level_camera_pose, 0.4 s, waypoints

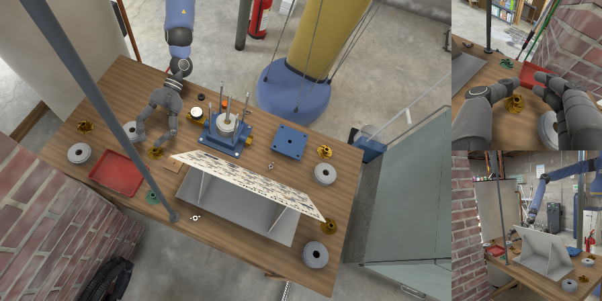R -204 798 402, -36 41 -84, -92 -30 25, 25, tips 0 -25 177, 15 23 178, -15 23 178. Base. Camera 900, 5 91 42, 100 -6 0
R449699350464541416408470525025t500500500i500500500m500500500 B500500500

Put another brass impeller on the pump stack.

R449717349464541416408470525026
